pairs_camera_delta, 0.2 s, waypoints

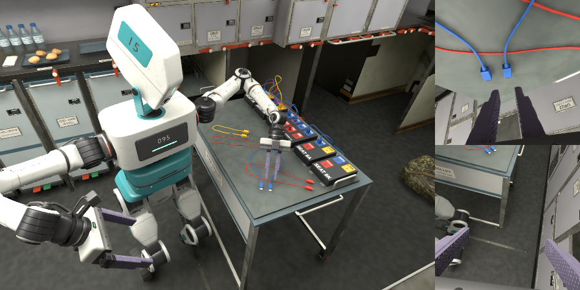R -214 259 714, 53 40 75, 50 56 -66, 128. L 234 140 1159, -12 99 0, 99 12 -12, 26. Base. Camera 1728, 1 -77 -64

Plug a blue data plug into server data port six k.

R: position x=+0 y=+0 z=+0 | L: position x=+1 y=+3 z=+3 rotation rx=+0.1 ry=+0.0 rz=+0.0
